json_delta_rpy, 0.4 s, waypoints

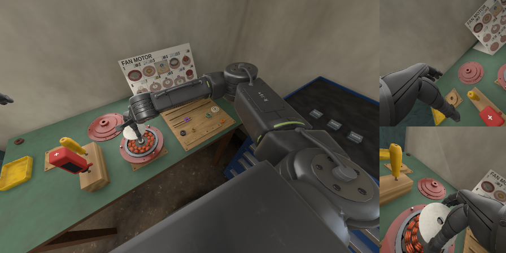R 495 37 142, -2 21 -98, 96 26 4, 81, tips 13 -19 99, 17 79 106, 2 79 105, -10 96 98, -24 95 81. L 502 271 347, 0 0 -100, -100 0 0, 81, tips 13 10 103, 18 -89 104, 3 -90 105, -11 -90 102, -24 -88 86. Base. Camera 120 -32 565, 53 -28 -80, -46 -89 0

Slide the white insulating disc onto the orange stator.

{"right": {"position": {"x": -0.4, "y": 0.4, "z": -7.2}, "rotation": {"roll": 0.1, "pitch": 0.0, "yaw": 0.0}, "thumb": {"thumb_x": -0.5, "thumb_y": 1.5, "thumb_z": 0.6}, "index": {"index_x": 0.3, "index_y": -1.7, "index_z": 0.5}, "middle": {"middle_x": 0.2, "middle_y": -2.0, "middle_z": -0.1}, "ring": {"ring_x": 0.0, "ring_y": -0.2, "ring_z": 0.1}, "little": {"little_x": 0.0, "little_y": 0.1, "little_z": 0.0}}, "left": {"position": {"x": 0.0, "y": -0.3, "z": 0.1}, "rotation": {"roll": 0.1, "pitch": 0.0, "yaw": 0.0}}}
